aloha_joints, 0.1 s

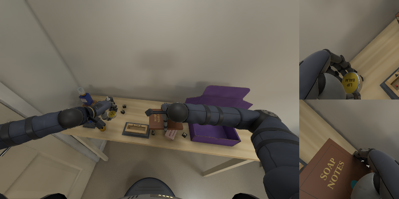R joints 66 37 -81 129 35 -95 85, 450 -83 166, 0 0 -100, 100 0 0, 96, tips 17 -26 116, 21 113 120, 4 113 121, -12 112 119, -28 105 102. L joints 67 75 -86 135 29 -45 60, 468 212 181, 24 -10 -97, -90 36 -26, 40, tips 15 -18 124, 22 -72 126, 4 -73 126, -12 -65 122, -28 -67 110. Torso joints 794. Base. Head 0 46. Camera 131 0 647, 70 0 -72, 0 -100 0
[1.167, 1.314, -1.498, 2.349, 0.513, -0.789, 1.050, 0.41, 0.015, -0.018, 0.124, 0.022, -0.072, 0.126, 0.004, -0.073, 0.126, -0.012, -0.065, 0.122, -0.028, -0.067, 0.110, 1.156, 0.644, -1.412, 2.257, 0.602, -1.666, 1.487, 1.00, 0.017, -0.026, 0.116, 0.021, 0.113, 0.120, 0.004, 0.113, 0.121, -0.012, 0.112, 0.119, -0.028, 0.105, 0.102, 0.794, 0.000, 0.000, 0.000, -0.001, 0.801]

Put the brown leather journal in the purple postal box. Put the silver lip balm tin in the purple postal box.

[1.166, 1.316, -1.498, 2.349, 0.512, -0.788, 1.050, 0.26, 0.018, -0.051, 0.114, 0.020, -0.050, 0.119, 0.005, -0.059, 0.122, -0.012, -0.065, 0.122, -0.027, -0.067, 0.110, 1.159, 0.642, -1.411, 2.255, 0.607, -1.669, 1.484, 1.00, 0.011, -0.010, 0.121, 0.021, 0.088, 0.126, 0.005, 0.102, 0.123, -0.011, 0.099, 0.123, -0.029, 0.106, 0.101, 0.795, 0.000, 0.000, 0.003, 0.001, 0.800]
